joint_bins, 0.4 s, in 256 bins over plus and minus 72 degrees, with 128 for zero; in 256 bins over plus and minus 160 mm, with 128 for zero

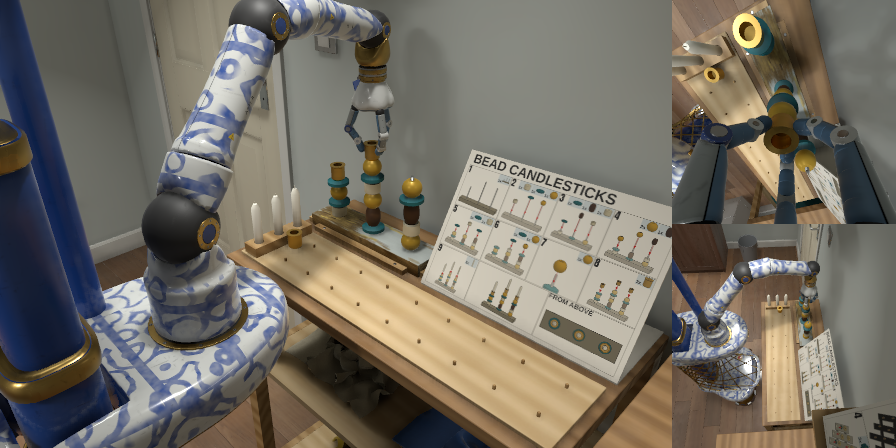R joints -18 37 -9 69 5 75 63, 597 126 247, 0 0 -100, 60 -80 0, 28, tips 0 -24 146, 16 11 145, -17 15 146. Torso joints 501. Base. Camera -252 -702 688, 58 66 -47, 74 -67 -4

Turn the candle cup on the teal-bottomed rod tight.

129 128 129 127 128 128 125 23 128 127 128 131 127 129 127 129 129 128 128 128 128
